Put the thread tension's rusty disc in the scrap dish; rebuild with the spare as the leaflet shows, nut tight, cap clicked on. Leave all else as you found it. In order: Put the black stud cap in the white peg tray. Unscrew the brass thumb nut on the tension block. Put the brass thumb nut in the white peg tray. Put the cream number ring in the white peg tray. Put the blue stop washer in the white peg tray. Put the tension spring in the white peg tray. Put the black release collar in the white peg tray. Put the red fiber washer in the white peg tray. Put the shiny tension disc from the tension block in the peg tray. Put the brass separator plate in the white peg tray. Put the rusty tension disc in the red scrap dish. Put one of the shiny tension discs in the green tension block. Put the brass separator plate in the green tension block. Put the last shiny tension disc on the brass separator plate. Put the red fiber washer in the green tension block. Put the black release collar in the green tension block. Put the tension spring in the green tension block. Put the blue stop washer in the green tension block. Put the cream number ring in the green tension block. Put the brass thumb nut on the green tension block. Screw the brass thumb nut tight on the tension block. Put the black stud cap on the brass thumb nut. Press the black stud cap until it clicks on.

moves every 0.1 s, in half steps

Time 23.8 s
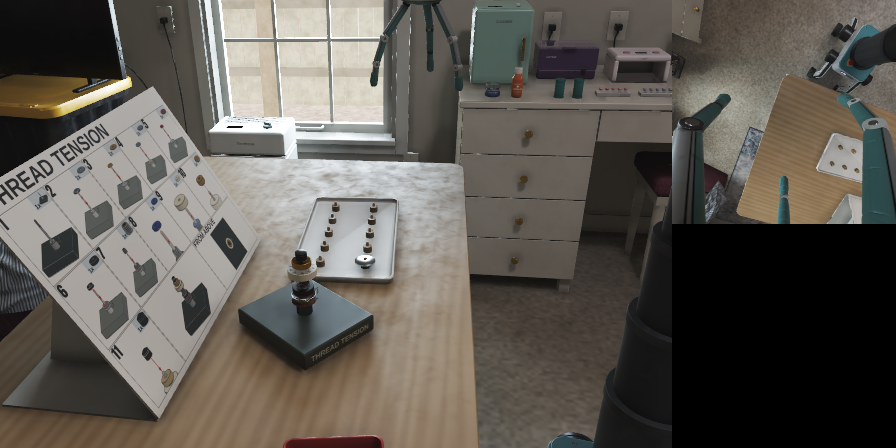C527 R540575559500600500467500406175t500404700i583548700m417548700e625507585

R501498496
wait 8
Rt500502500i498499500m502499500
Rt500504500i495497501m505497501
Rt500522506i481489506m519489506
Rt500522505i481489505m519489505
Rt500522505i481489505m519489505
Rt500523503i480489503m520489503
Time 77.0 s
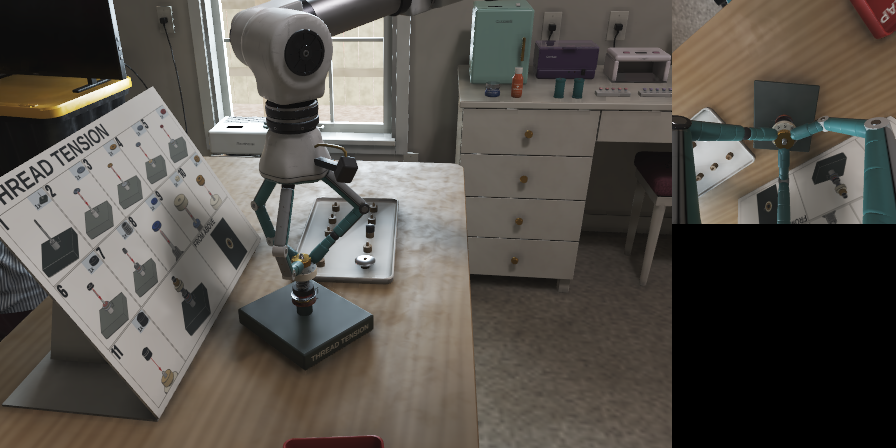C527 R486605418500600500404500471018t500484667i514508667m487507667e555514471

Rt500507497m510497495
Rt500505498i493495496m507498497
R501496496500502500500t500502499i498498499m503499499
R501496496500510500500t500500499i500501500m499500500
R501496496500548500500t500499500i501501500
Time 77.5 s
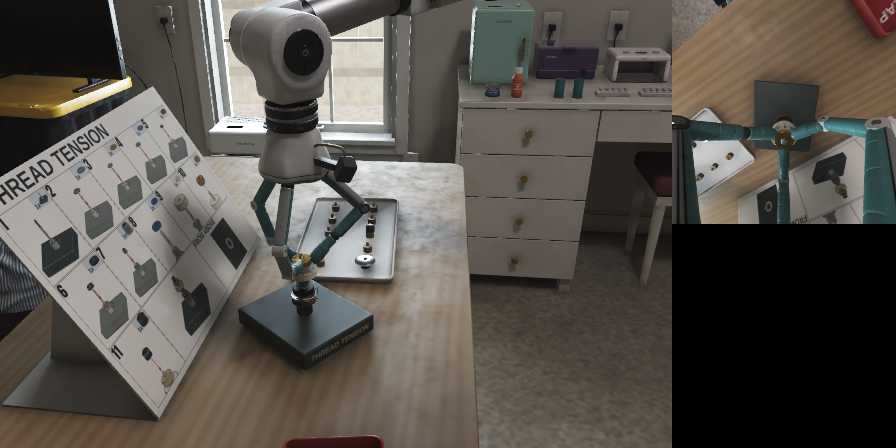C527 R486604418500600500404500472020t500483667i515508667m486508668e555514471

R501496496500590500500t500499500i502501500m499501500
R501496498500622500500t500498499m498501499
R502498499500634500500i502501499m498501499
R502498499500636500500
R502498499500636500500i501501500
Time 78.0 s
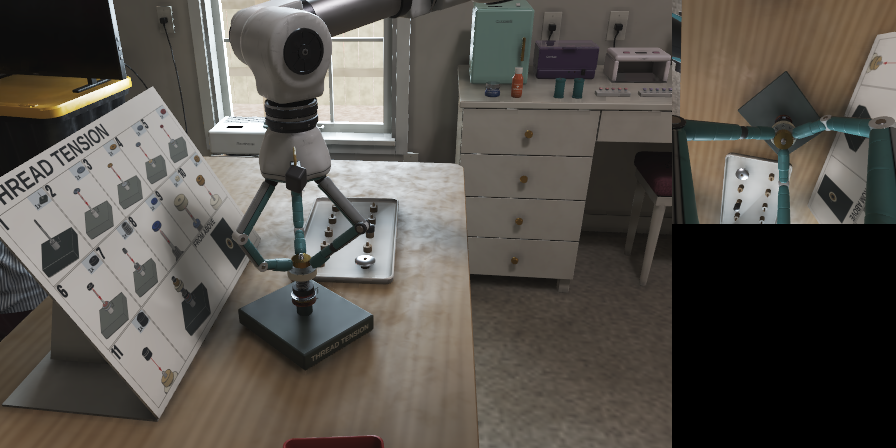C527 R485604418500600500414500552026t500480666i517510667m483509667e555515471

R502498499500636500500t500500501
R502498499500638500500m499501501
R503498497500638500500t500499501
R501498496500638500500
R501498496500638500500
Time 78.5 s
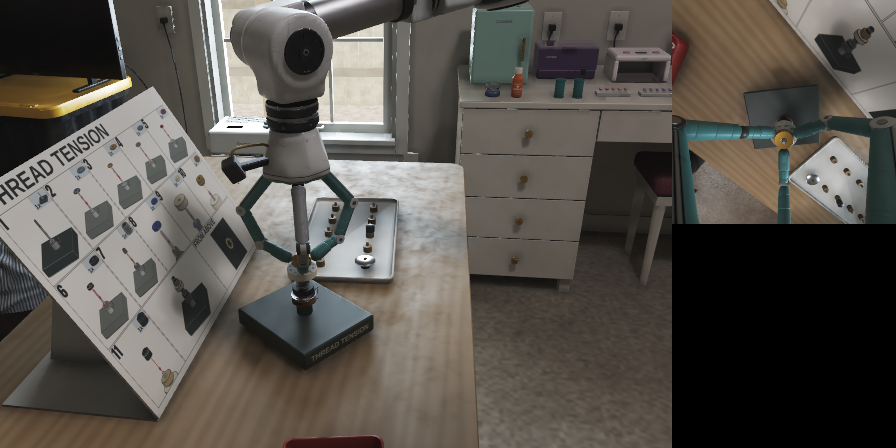C527 R486604418500600500500500600028t500480667i518510667m482510668e556518471

R501498498500638500500
R502498499500636500500e500504500
R502498499500636500500
R501496496500636500500
R501498496500638500500
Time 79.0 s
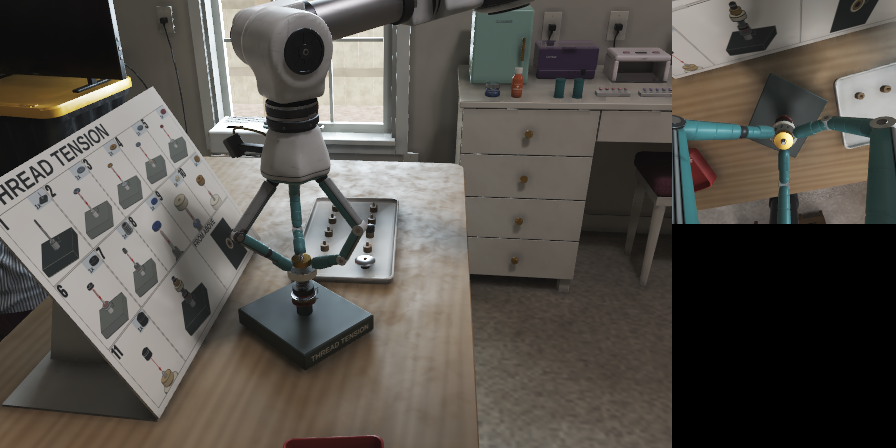C527 R486604418500600500580501560028t500479667i518510667m482510668e556519471

R501498496500638500500
R501498498500638500500
R501498498500636500500
R501498498501636498500
R503498497501638498500
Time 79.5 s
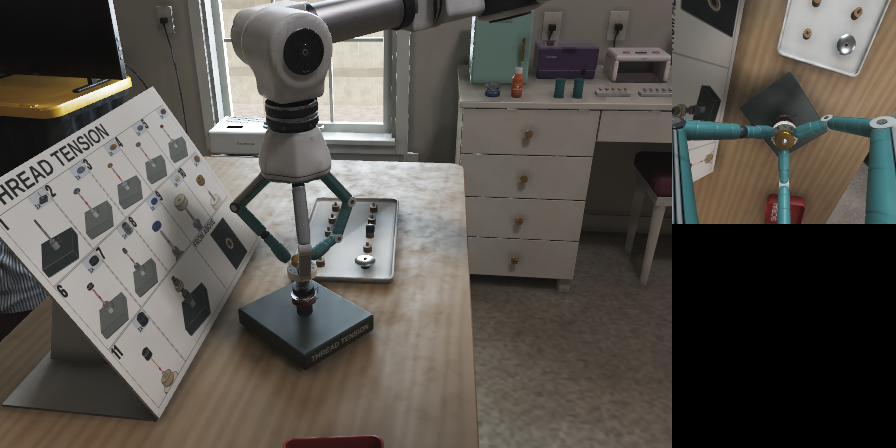C527 R486604418500600500589500454028t500479667i518510667m482510668e557522471

R501496496500638500500
R501498498502638501500
R502498499500636500500
R503498497500636500500
R501498498500638500500
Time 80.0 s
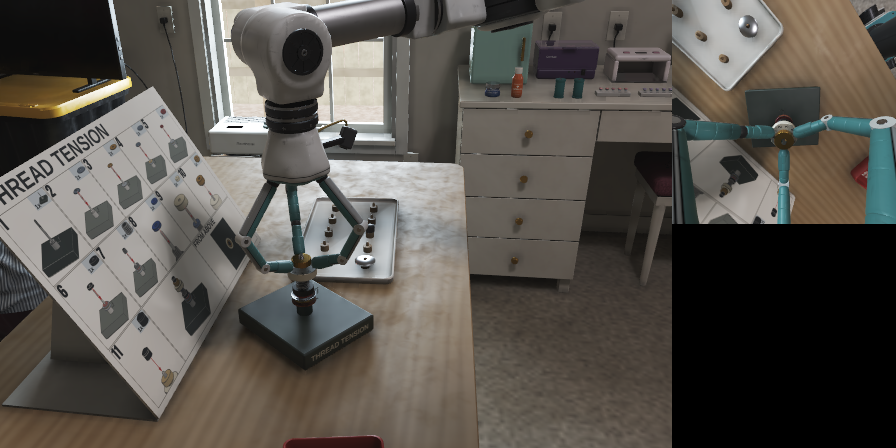C527 R486604418500600500506500400028t500479667i518510667m482510668e558525470

R501498498500638500500
R503498497500630500500
R503498497500592500500
hold
R501498498
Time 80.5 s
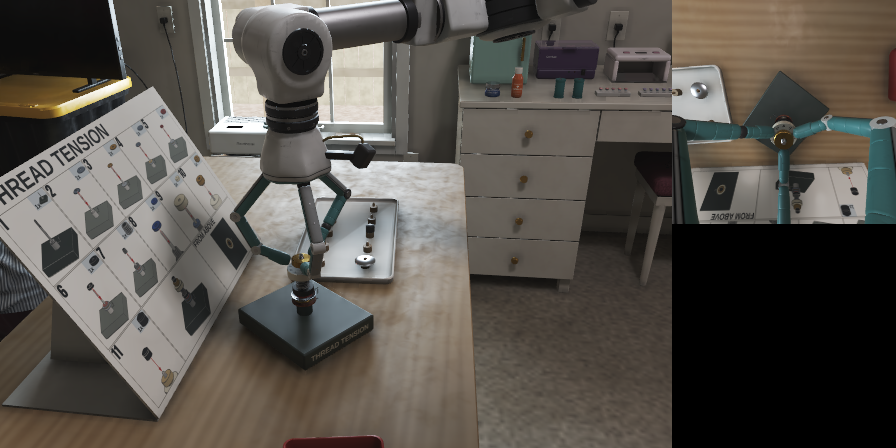C527 R486604418500600500432500426028t500479667i518510667m482510668e558528470

hold
hold
hold
Rt500505500i496498501m504497500
R503498497500492500500
R502498499502454501500t500505500i496498500m505497500
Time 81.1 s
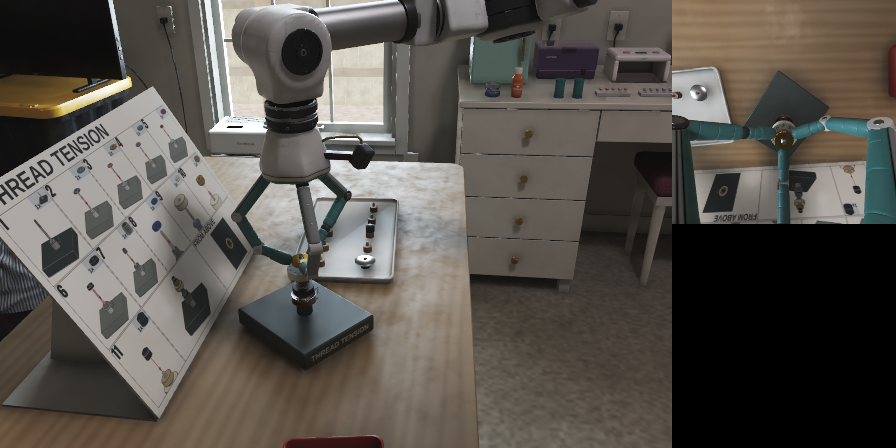C527 R486604418500600500432500426022t500483668i515509668m485508668e558528470

R501498498502410501500t500501500i499499500m501500500
R501498498500378500500t500503497i496497497m504498497
R501496498500366500500t500506496i493495495m508496495
R501496498500364500500t500509495i490494494m510495494
R501496496500364500500t500508496
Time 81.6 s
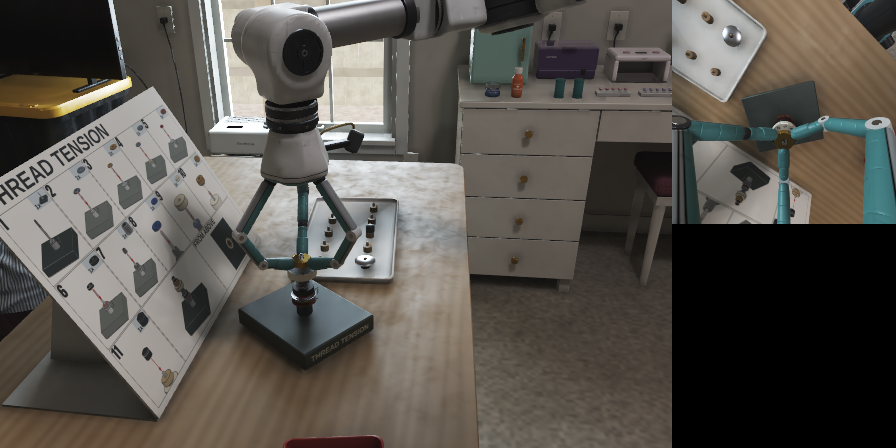C527 R486604418500600500508500400019t500485666i514508667m486508667e558525470

R501496496500364500500
R501496496500362500500
R501496496502362501500
R501496496502362501500t500506497
R501496496500362500500
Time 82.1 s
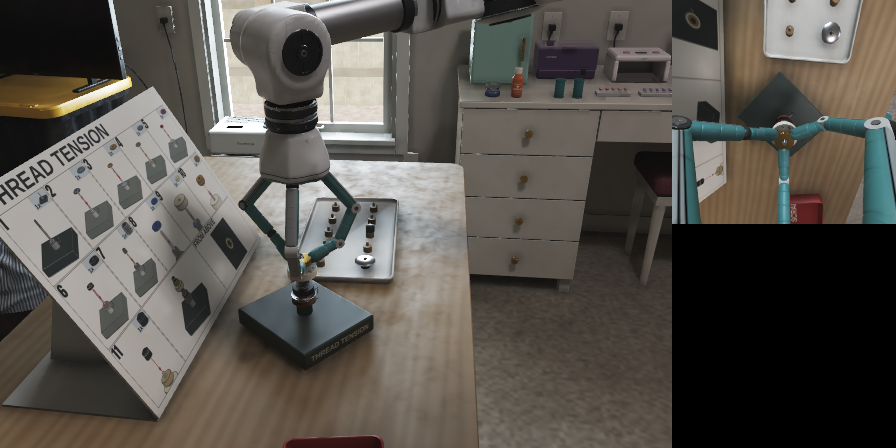C527 R486604418500600500589500455019t500485666i514508667m486508667e557522471

R503494497500362500500
R503496497500364500500
R503496497500364500500
R503494497500364500500
R502494499500362500500
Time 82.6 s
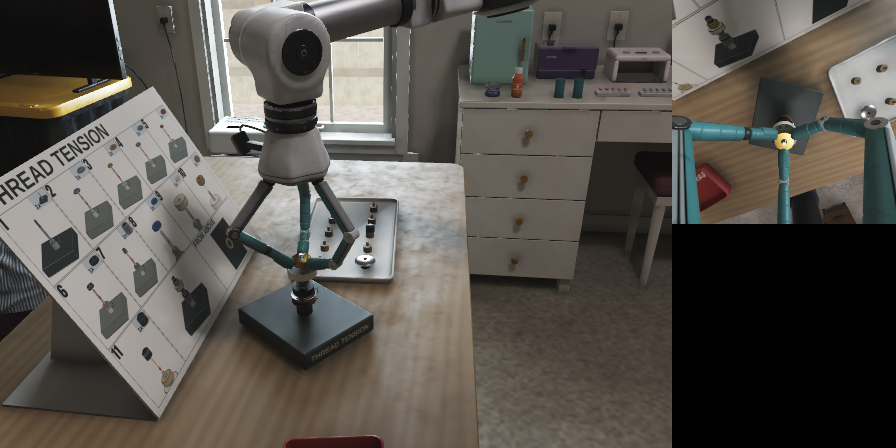C527 R486604418500600500585500553019t500485667i514508667m486508667e556519471

R502496499500362500500
R502496499500362500500
R502494499500364500500
R502494499500364500500
R502494499500364500500
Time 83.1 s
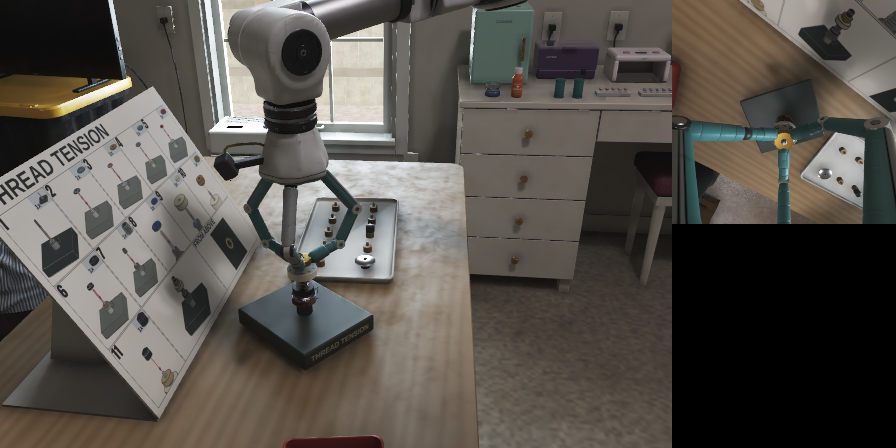C527 R486604418501600500509500600019t500485667i514508667m486508667e555517471

R502494499499362502500
R502496499499362502500
R501494498500362500500
R501494498500364500500i491496496m509494495
R501494498500364500500
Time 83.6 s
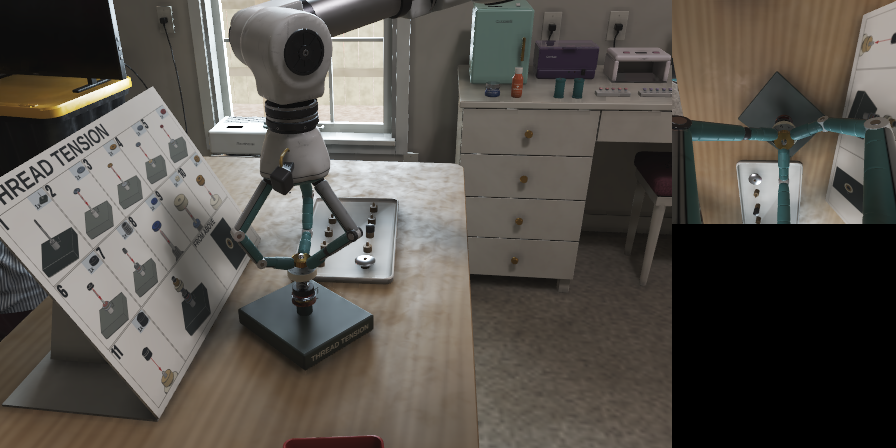C527 R486604418500600500419500559019t500485667i514508667m486508667e555515471

R501494498500364500500
R501496498500370500500
R501496498500408500500
R501496498500452500500
hold
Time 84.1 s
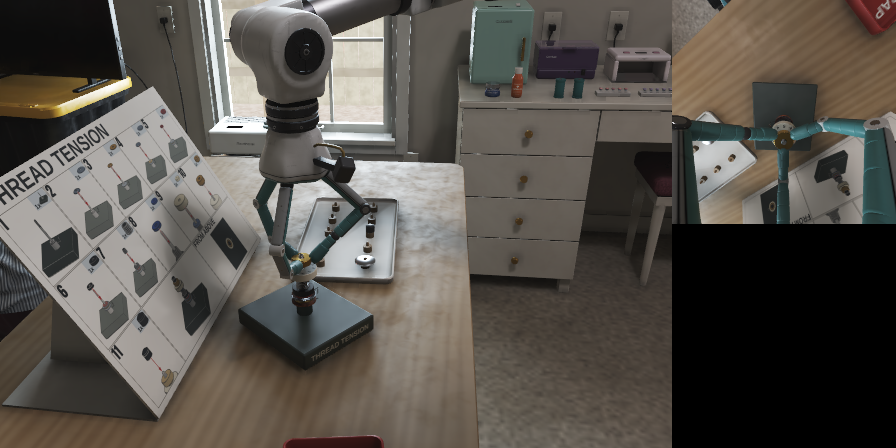C527 R486604418500600500404500473019t500484667i513508667m486507667e555514472

hold
hold
Rt500505498i493497497m508496496
R501496498500510500500t500502499i498499499m503499499
R501496498500546500500t500499500i501500500m499500500
R501496498500586500500i501501500m499501500
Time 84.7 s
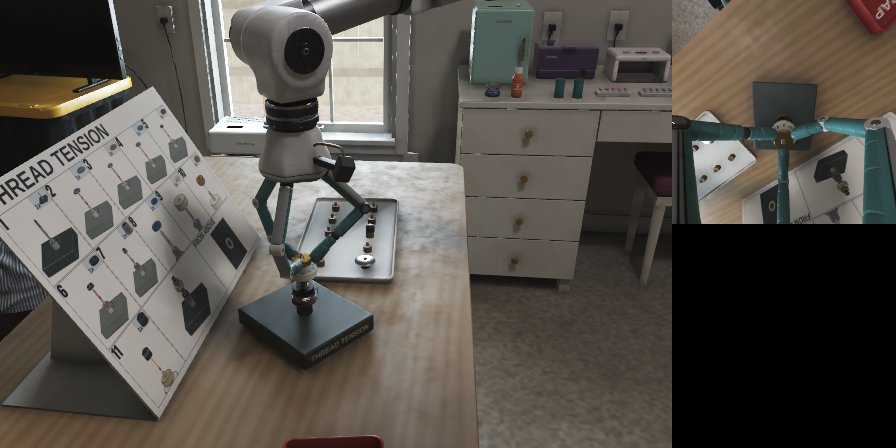C527 R486604418500600500402500479021t500483667i515508668m486508668e555514472

R502498499500616500500t500498500i501501500m498501500
R502498499500626500500t500498499i501502499m498501499
R503498497500630500500t500498499
R501498496500630500500t500499500i502501500m498501500
R501498496500630500500
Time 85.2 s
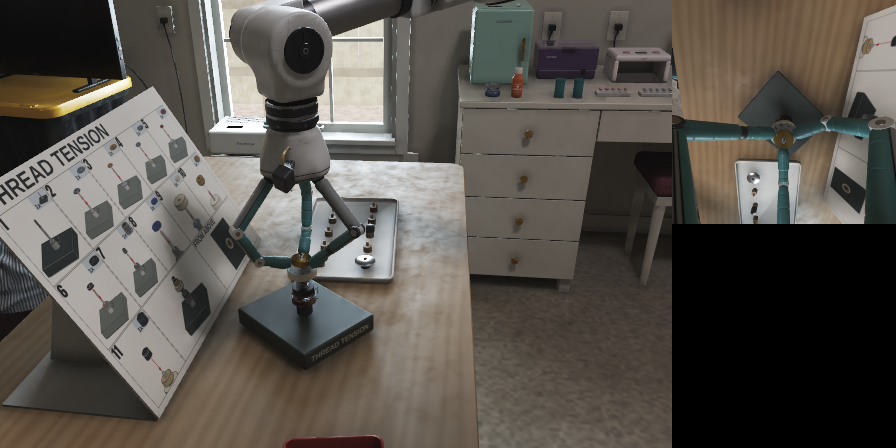C527 R486604418500600500424500565026t500480666i517510667m483509667e555516471

R501498496500630500500t500499501e502502501
R502498499500630500500m500501500
R502498499500630500500
R502498499500630500500
R501498496500630500500
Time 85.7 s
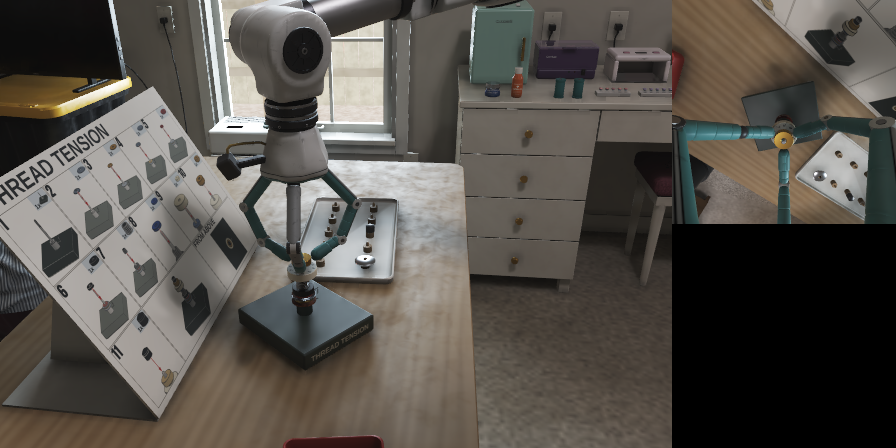C527 R486604418500600500511500599028t500480667i518510668m482510667e556517471

R501498496500630500500
R501496496500630500500
R501496498500630500500
R502498499502630501500
R502498499502630501500
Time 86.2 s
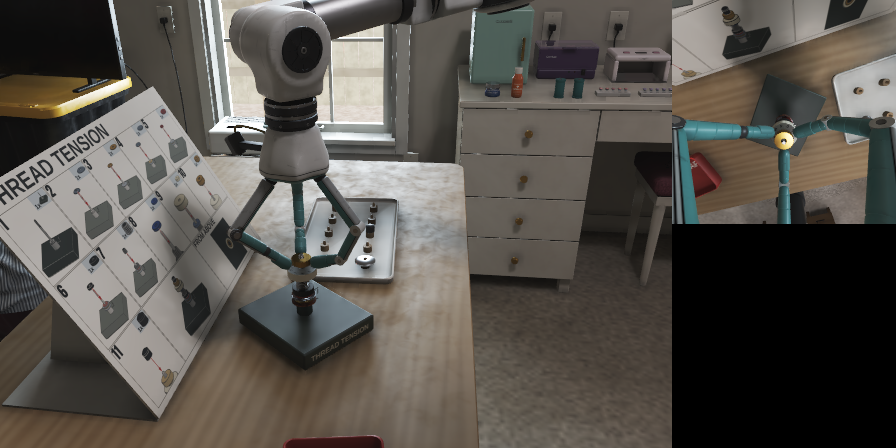C527 R486604418500600500588500547028t500480667i518510668m482510667e556519471

R501498496500630500500
R501498496500630500500
R501498498500630500500
R502498499500630500500
R503498497500622500500
